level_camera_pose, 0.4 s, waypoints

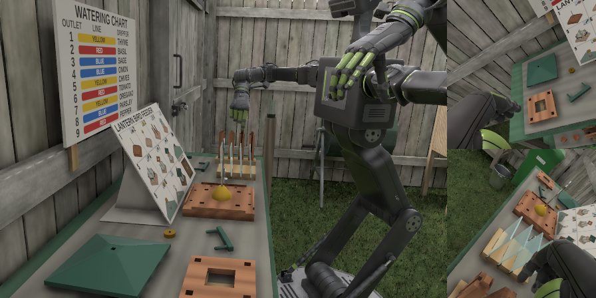R 91 280 1402, 0 100 0, -9 0 -100, 19, tips 15 23 124, 16 71 125, 6 43 74, -10 40 66, -21 39 60. L 272 62 689, 0 100 0, 97 0 25, 96, tips 15 12 123, 21 -106 124, 4 -106 125, -13 -107 122, -28 -104 102. Base. Camera 1271, 1 26 97, 100 -4 0
R523570600500600500491500400019t500500500i500500500m500500500r500500500l500500500 L568515422500600500597500525096t500500500i500500500m500500500r500500500l500500500 B500500500

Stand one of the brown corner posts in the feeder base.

R522580600501600500492500400020m500500499r500500499 L568515422500600500597500526096
